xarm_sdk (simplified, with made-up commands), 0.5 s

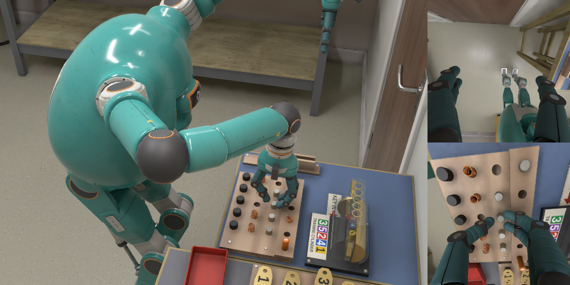R 430 -263 30, -1 0 -100, 100 -3 -1, 15, tips 0 -16 146, 12 16 147, -12 16 147. L 495 223 203, 0 0 -100, 0 -100 0, 126, tips 0 75 145, 12 -74 147, -12 -74 147. Base. Camera 492 -1180 974, -17 74 -65, 98 22 0
right.set_servo_cartesian([430.4, -262.7, 30.2, -179.3, 0.2, 88.1])
right.set_gripper_position(100)
right.move_thumb(0.0, -16.2, 145.7)
right.move_index(11.5, 15.8, 146.8)
right.move_middle(-11.5, 15.6, 146.7)
left.set_servo_cartesian([495.1, 223.2, 203.2, 180.0, 0.0, 0.1])
left.set_gripper_position(850)
left.move_thumb(0.0, 75.1, 145.4)
left.move_index(11.5, -74.1, 146.5)
left.move_middle(-11.5, -74.1, 146.5)
base.move(0.0, 0.0, 0.0)

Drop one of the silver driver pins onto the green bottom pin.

right.set_servo_cartesian([430.3, -262.8, 15.8, -179.3, 0.2, 88.1])
right.set_gripper_position(0)
right.move_thumb(0.0, -7.5, 145.5)
right.move_index(11.5, 7.3, 146.6)
right.move_middle(-11.5, 7.5, 146.6)
left.set_servo_cartesian([495.2, 223.1, 203.1, 180.0, 0.0, 0.1])
